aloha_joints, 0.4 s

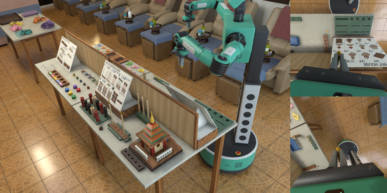R joints 116 72 -101 122 -76 98 -79, 458 -362 1281, 0 0 -100, -79 -62 0, 8. L joints 108 74 -92 122 103 -100 -92, 452 361 1280, -1 0 -100, -63 78 0, 8. Torso joints 820. Base. Camera 290 2036 2166, 21 -79 -57, -97 -22 -7
[1.892, 1.291, -1.612, 2.135, 1.795, -1.743, -1.600, 0.08, 2.028, 1.261, -1.763, 2.123, -1.328, 1.704, -1.374, 0.08, 0.820, 0.000, 0.000, 0.000]

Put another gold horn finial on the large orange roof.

[1.892, 1.292, -1.612, 2.138, 1.790, -1.741, -1.599, 0.00, 2.029, 1.265, -1.760, 2.126, -1.329, 1.702, -1.374, 0.00, 0.820, -0.050, 0.042, -0.009]
